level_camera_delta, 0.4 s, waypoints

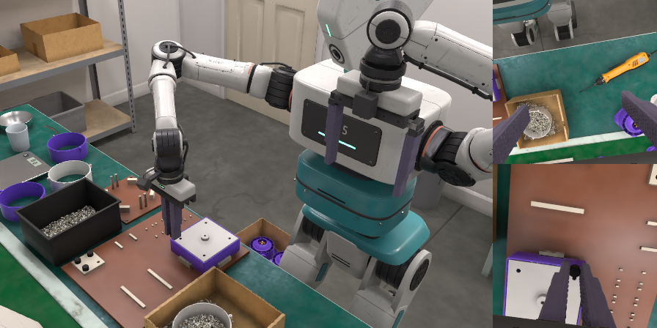R -164 832 972, -1 100 0, -73 -1 68, 14. L 216 480 730, 0 100 0, 72 0 -69, 128. Base. Camera 928, 1 54 84, 100 -3 0

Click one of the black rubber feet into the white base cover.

R614497520501500499486 L500500500500500500500 B500500500
